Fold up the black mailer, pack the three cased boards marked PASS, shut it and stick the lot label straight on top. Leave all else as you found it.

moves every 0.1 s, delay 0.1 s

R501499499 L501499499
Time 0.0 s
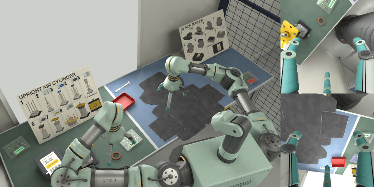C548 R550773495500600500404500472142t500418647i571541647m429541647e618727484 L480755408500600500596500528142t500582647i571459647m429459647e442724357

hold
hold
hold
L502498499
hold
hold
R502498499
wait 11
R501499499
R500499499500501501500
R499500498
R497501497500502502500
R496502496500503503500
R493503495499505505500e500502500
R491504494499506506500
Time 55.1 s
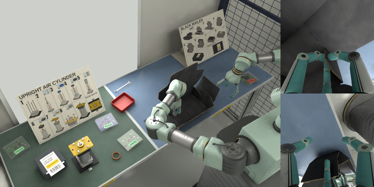C548 R637801534475597498460488409089t500448646i546526647m455526647e720727524 L554818504494599509413499451001t500510632i505495632m494495632e527759435

R470493465502504521500
R469497465502505521500m499501499
R469501467502505521500
R470506469503506521500
R472511473503506520500m498501500
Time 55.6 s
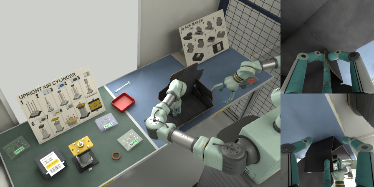C548 R625799522451587503458480411089t500448646i546526647m455526646e723736523 L554818504494599509413499451001t500510632i505495632m494495632e527759435

R475515476502506519500t500501500i499499500m501500500
R478516480500505515500t500505500i494496500m506497500e496534499
R480516485499503511500t500510499i488493499m513494499e492528500
R481512492498501506500t500517498i480489497m521490497e486515503
R482508499497499501500t500519497i479488495m523490496
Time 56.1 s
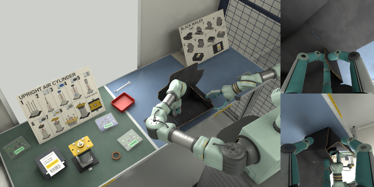C548 R616804514434574509457472414074t500455646i538522646m460520645e721747523 L555818504494599509413499451001t500510632i505495632m494495632e527759435

R481503506497498497500t500517496i479489494m523490494
R481501511498497494500t500508499i488494497m514494497
R481502513502496487500t500501498i499500499m504498497
R483507512506496479500t500495500i508505502m492503500
R487514508510497472500t500494500i510506502m489505501e433468514
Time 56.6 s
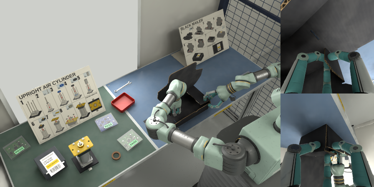C548 R609806517438578505458473413036t500470643i522512642m480512641e711743526 L554818504494599509413499451001t500510632i504495632m493495632e527759435

R492519504513499468500i507504502m490504503 Lm515509487
R498521502514502470500t500498499i502500499m496501500
R503519501515504473500t500500499i499500499m501499499
R508516500513507478500m504499499
R510513499512508483500t500501499i499500498m504499498
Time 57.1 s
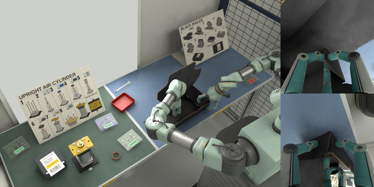C548 R607814519470594519453503412053t500465642i529516643m469516642e686734529 L554818504494599509413499451001t500510632i504495632m493495632e527759435

R511511498509507487500
R511510498506506490500
R511510498504505492500
R511510499503505493500m509498499
R510510500
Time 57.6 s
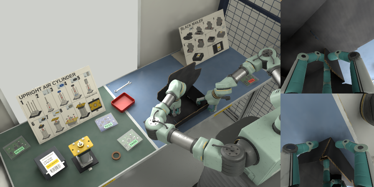C548 R609815518483594531448519416057t500466641i528516641m462518640e677731527 L554818504494599509413499451001t500510632i504495632m493495632e527759435

hold
R505506501t500501498i499500499m510497498
hold
hold
Ri500500499
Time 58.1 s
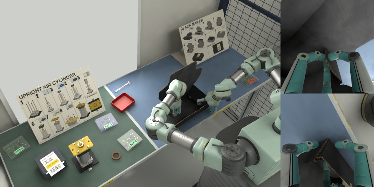C548 R611817518486593533447521418054t500467639i527516640m464518639e675732527 L554818504494599509413500451000t500510632i504495632m494495631e527759435

hold
hold
hold
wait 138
R499498504495496503500
R494492507491492508500
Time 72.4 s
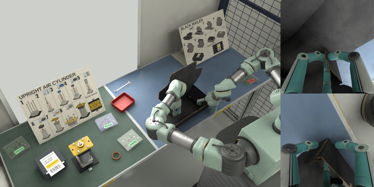C548 R610817518485594531448519417053t500467639i527516639m466518639e676732527 L554818504495599509413500451000t500510632i504495632m494495631e527759435

R493486509487490515500
R494482509486490518500t500501499i499499499m508497497
R496483507489493516500t500502498m504497497
R497489504t500503498i498499498
Rt500504498i496498497m501498499
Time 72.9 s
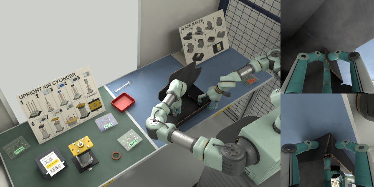C548 R608812521466593516455499411048t500467638i528516639m473516636e692736529 L555818504494599509413499451001t500510632i504495632m494495632e527759435

Rt500505497i494497496m502497498
Rt500506496i494496496m503497498
Rt500507496i494496496m504496497
Rt500508495i494496496m505496497
Rt500509495i495496496m505496497
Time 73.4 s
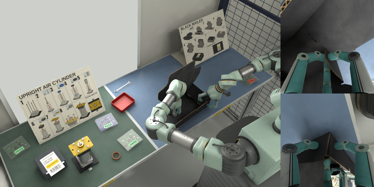C548 R608812521465592515456497410041t500468635i524513635m476513634e693736529 L555818504494599509413499451001t500510632i504495632m494495632e527759435

Rt500513492i491494492m508494494
Ri491493492m508494495
Rt500508495i495496495m504497497
Rt500505497i499498499m498500501
R498498499t500503498i501499500m496502502
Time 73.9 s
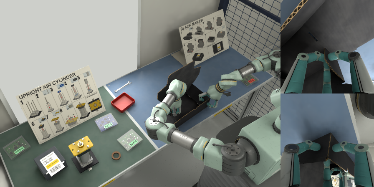C548 R608812521465593515456497410033t500472633i521511631m480511631e693736529 L554818504494599509413499451001t500510632i504495632m494495632e527759435

Ri503500501
Rt500502499i503501501
Rt500501499i503502501
Ri502503501m499500500
hold
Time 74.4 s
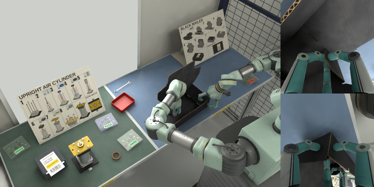C548 R608812521465592515456497410040t500471632i525513632m476513632e693736529 L554818504494599509413499451001t500510632i504495632m494495632e527759435

Rt500501500m499501500
hold
hold
hold
hold
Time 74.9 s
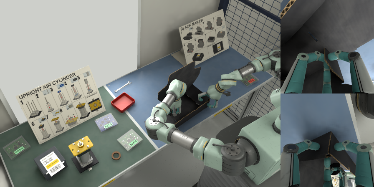C548 R608812521465592515456497410042t500470633i525514632m476514632e693736529 L554818504494599509413499451001t500510632i504495632m494495632e527759435

R500504500502499497500t500503499i499499500m500499500
R501509502504499494500t500507497i494496498m505496498
R502511501506501491500t500511495i488493494m511493495
R503511500508503489500t500514493i485491491m514491492
R505511498508505488500i488492493m512493493
R504510498509506489500t500513494i490491495m509495496e465493497
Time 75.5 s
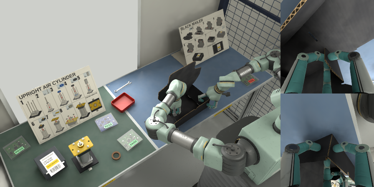C548 R609815521473594520455506411027t500475631i518511628m484509628e686735529 L554818504494599509413499451001t500510632i504495632m494495632e527759435

R504508497508506490500t500512495i493493498m505497499
R505508497507505491500
R505508498505504493500t500511494i497494500m505496499
R505507499503503495500i498495501
R504506499502502497500m505495498
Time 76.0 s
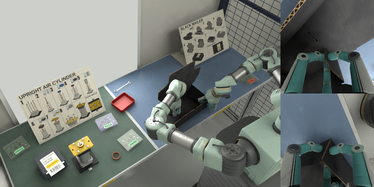C548 R610817521486594531451520415019t500479631i513506627m486508628e677732528 L554818504494599509413499451001t500510632i504495632m494495632e527759435

hold
hold
hold
Rt500512492i495497498m507493497
Rt500515489i492495495m511491493
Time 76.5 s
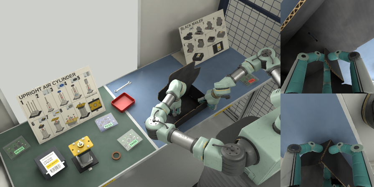C548 R611817521487594532450522416018t500479631i513505628m485508628e677731527 L554818504494599509413499451001t500510632i504495632m494495632e527759435

Rt500516489i491494495
Ri492494495
Rt500516489
Rt500516488i492494496m512490493
hold
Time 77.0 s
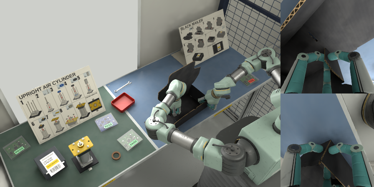C548 R611817521487594532450522416018t500480631i513506628m485508628e677731527 L554818504494599509413499451001t500510632i504495632m494495632e527759435

hold
hold
L501499500500500500500
hold
hold
Rt500516487i493494497m511490493
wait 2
L501499499
Li488510487m514509487
Rt500517486i494494497m510489493 Lt500490494i491509490m511508490
Lt500496498i497503497m503503497
Lt500501500i503500500m497500500
Lt500502500i505499500m496499500
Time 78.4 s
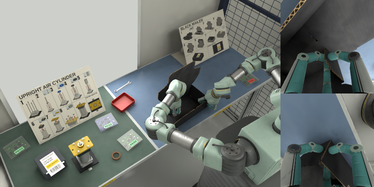C548 R611817521487594532450522416017t500480631i512506628m485508629e677731527 L554817504494599509413499451002t500511632i505495632m493495632e527759435

Lt500504500i505498500m495498500
L500499500t500504500i505498500m495497500
Rt500517485i495494498 L500499500t500505500i508497501m495497501
Lt500502500i506498501
L501496500i504499500
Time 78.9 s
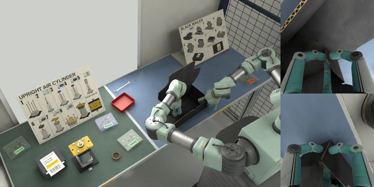C548 R611817521487594532450522416017t500480630i512506628m485508629e677731527 L554818504494599509413499451016t500517632i514491633m486492632e527759435

L503481499i501500500
L508462498t500496500i498502500m502501500
L519452505501498498500t500495500i497503500m504502500
Rt500517484i496494499m509488493 L532452515503495495500t500495500i496503500m504502500
L546462527505492492500t500501500i495502500m504502500
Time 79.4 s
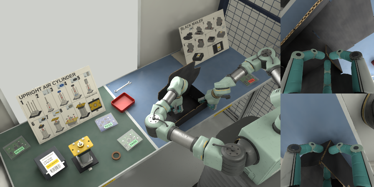C548 R611817521487594532450522416017t500480630i512506628m485508629e677731527 L557808504495599510413500450012t500513633i513493633m488493633e527752438

L554470536506490490500t500502500i495502500m504502500
L559477542507491488500i495502500m504502500
L560483545507492487500i495503500m504502500
L560491547507495484500i495503500m504502500
L558498549507498482500t500499500i499501499m501501499
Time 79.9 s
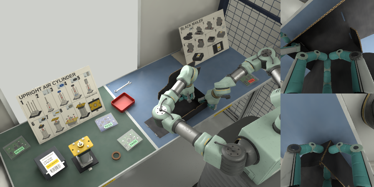C548 R611817521487594532450522416017t500481630i513505628m485508628e677731528 L580797521509598518421518441003t500514633i506497634m493496633e540753451

L557504551507500480500t500495497i494503494m506503495
L554506550506502480500t500495500i497501499m504501499
Rt500517484m508488494 L541506537505501485500t500496501m504501500
L525503522t500496501i497500500
L510501508502500496500t500495500
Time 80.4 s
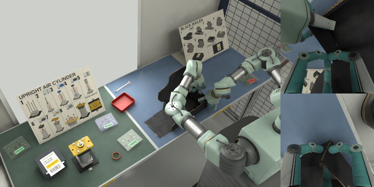C548 R611817521487594532450521416017t500481629i513505628m485508628e677731527 L599799538530592524427538443000t500510633i506497634m493497634e556759460

L503499502t500499499m503501498
Lt500497498i494503496m506503496
hold
L500500499t500497498
Rm507487494 L498505500
L497512501501500500500
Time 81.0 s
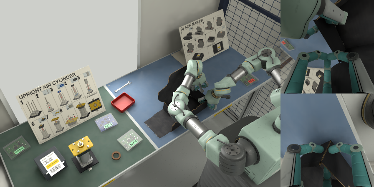C548 R611817521487594532450521416017t500481629i513505629m485508628e677731528 L601799539532591525428541444000t500508633i506497634m493497634e557760460

L497516501
L498517501
L499515500
L499514499
L499513498
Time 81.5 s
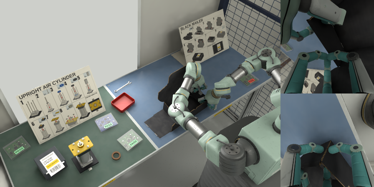C548 R611817521487594532450522416016t500481629i513505629m485507629e677731527 L600805540532591526428541444000t500508632i506497634m493497634e557763459

L499514498t500492495i486507489m514507489
L499514498t500486490i478512479m522512479
Ri497496499 Lt500482486i475516472m526516472
Li475516473
hold
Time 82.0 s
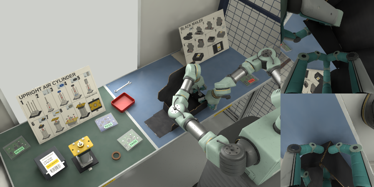C548 R611817521487594532450522416015t500482628i512504629m485506629e677732528 L599806540532591527428542445000t500506631i505495633m495495633e557764459

hold
Rt500512489i499497501m505489495
Rt500509492i502499502m503491497
Rt500507494i503501502m501494498
Rt500505496i503502501m500495499
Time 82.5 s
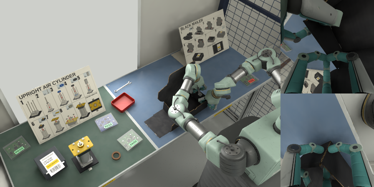C548 R611817521487594532450522416017t500482628i514504630m485506628e677732528 L599806539532591526428542445000t500506631i505495633m495495633e557764459

Rt500503499i496502496m499496501
Ri496502496m498497502
Rt500509499i493499497m503496502
Rt500508499i496499500 L500512499
Rt500507499i498499501 L500513499
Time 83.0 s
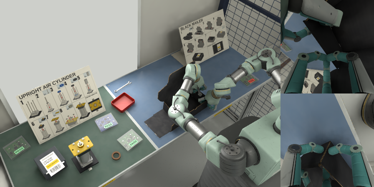C548 R611817521487594532450522416015t500482630i510506628m484505632e677732527 L599806539532591526428542445000t500506631i505495633m495495633e557764459

Rt500506498i498498499 L500516499
Ri498498498m503497498 L500519499
Rt500505498i498497497m503498498 L499522498
L499523498
Ri498497497m503499499 L499524498m525517473
Lt500484487
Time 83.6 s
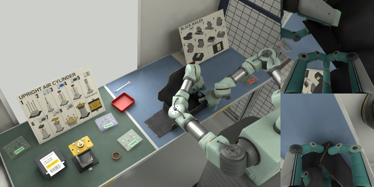C548 R612817521487594532450522416014t500482631i510505627m485505632e677732528 L599806539533591527428542445000t500506630i505494633m495494633e557765459

hold
Rt500506498i496498498m504498499
hold
Rm503499499
Rt500506498
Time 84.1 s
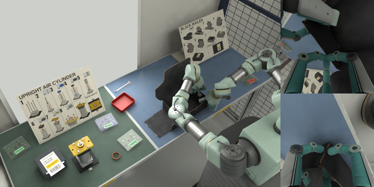C548 R612818521488594532450522416011t500483631i509504626m487505632e677732528 L599806539533591527428542445000t500506630i505494632m495494632e557765459

L499524498
L499527498
L499528498
hold
hold
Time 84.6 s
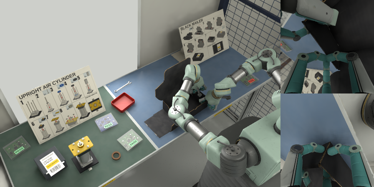C548 R612818521488594532450522416010t500483632i509505626m488505632e677732528 L599806539533590528428543446000t500505630i505494632m494494632e557765458

L499527498
Rt500505498i497497498m501500500
hold
hold
L499529498
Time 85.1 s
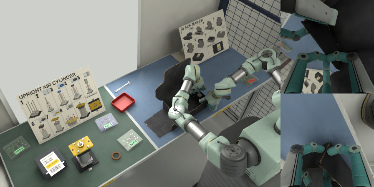C548 R612818521488594532450522416010t500483632i509504626m488505632e677732528 L599806539533590528428543446000t500505630i505494632m494494632e557765458

L498530497
hold
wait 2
L500516499
L502504500
L502498500
